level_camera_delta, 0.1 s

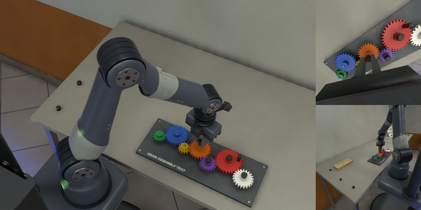R 145 1091 716, 0 100 0, 72 0 -70, 18. Base. Camera 1177, 0 78 62, 100 0 0

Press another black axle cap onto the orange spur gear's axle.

R502504498500500500482 B500500500
